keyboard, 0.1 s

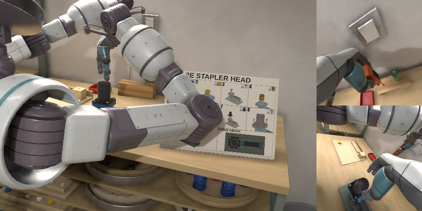R -188 361 1243, 0 100 -1, -28 1 96, 70, tips 21 13 153, 33 103 155, 9 103 154. L -120 331 1647, 1 100 -2, -12 -1 -99, 35, tips 21 -29 153, 33 -84 154, 9 -86 154. Base. Camera 594, 2 37 93, 100 -6 0

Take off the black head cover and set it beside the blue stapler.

L> d1 f2 w3 x15
